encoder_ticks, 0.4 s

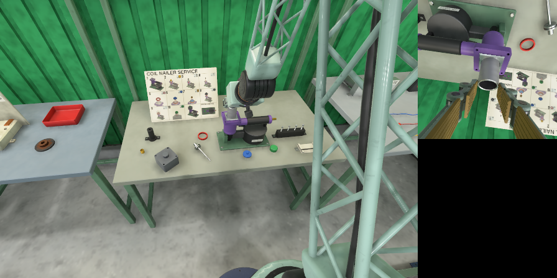R joints 1 30 137 0 -31 0, 774 -9 264, 69 -1 -72, 1 100 0, 45. Torso joints 146. Camera 59 200 815, 67 -9 -73, -13 -99 0
2055,2386,3611,2053,1697,2043,45,146

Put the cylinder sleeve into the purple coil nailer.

2054,2398,3613,2053,1683,2042,36,146
